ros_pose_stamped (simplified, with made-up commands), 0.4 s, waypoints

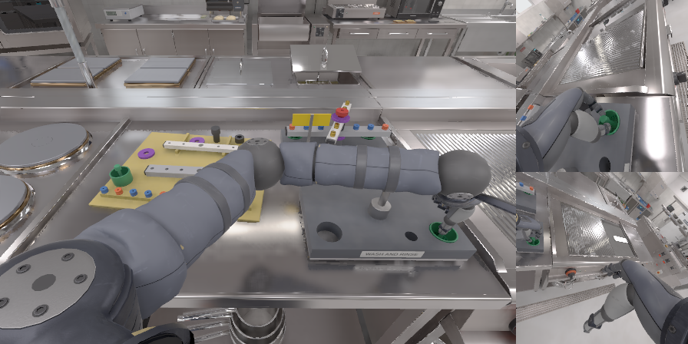R 458 -329 350, 0 0 -100, 100 0 0, 96, tips 15 -12 123, 21 106 124, 4 106 125, -13 107 122, -28 104 102. L 639 -21 69, 5 -3 -100, -98 21 -6, 6, tips 15 -33 124, 15 -63 125, 7 -45 62, -10 -43 56, -22 -42 51. Base. Head 41 39. Camera 114 56 500, 58 51 -64, 66 -75 0
right_pose: {position: {x: 0.4581, y: -0.3288, z: 0.3502}, orientation: {x: -0.707, y: -0.707, z: 0.000, w: 0.000}}
right_gripper: {position: 0.0960}
right_thumb: {thumb_x: 0.0149, thumb_y: -0.0120, thumb_z: 0.1231}
right_index: {index_x: 0.0211, index_y: 0.1056, index_z: 0.1242}
right_middle: {middle_x: 0.0039, middle_y: 0.1063, middle_z: 0.1253}
right_ring: {ring_x: -0.0126, ring_y: 0.1067, ring_z: 0.1216}
right_little: {little_x: -0.0281, little_y: 0.1044, little_z: 0.1022}
left_pose: {position: {x: 0.6390, y: -0.0209, z: 0.0690}, orientation: {x: -0.628, y: 0.777, z: -0.029, w: 0.010}}
left_gripper: {position: 0.0060}
left_thumb: {thumb_x: 0.0151, thumb_y: -0.0333, thumb_z: 0.1244}
left_index: {index_x: 0.0153, index_y: -0.0634, index_z: 0.1254}
left_middle: {middle_x: 0.0068, middle_y: -0.0452, middle_z: 0.0625}
left_ring: {ring_x: -0.0100, ring_y: -0.0432, ring_z: 0.0557}
left_little: {little_x: -0.0221, little_y: -0.0421, little_z: 0.0510}
base: {forward: 0.0000, left: 0.0000, turn_left: 0.000}
head: {pan: 0.723, tilt: 0.689}

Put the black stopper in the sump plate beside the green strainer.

right_pose: {position: {x: 0.4580, y: -0.3288, z: 0.3502}, orientation: {x: -0.707, y: -0.707, z: 0.000, w: 0.000}}
left_pose: {position: {x: 0.6384, y: -0.0138, z: 0.1246}, orientation: {x: -0.640, y: 0.768, z: -0.027, w: 0.010}}
left_gripper: {position: 0.0314}
left_thumb: {thumb_x: 0.0153, thumb_y: -0.0147, thumb_z: 0.1244}
left_index: {index_x: 0.0153, index_y: -0.0787, index_z: 0.1253}
left_middle: {middle_x: 0.0068, middle_y: -0.0445, middle_z: 0.0691}
left_ring: {ring_x: -0.0100, ring_y: -0.0409, ring_z: 0.0617}
left_little: {little_x: -0.0215, little_y: -0.0406, little_z: 0.0540}
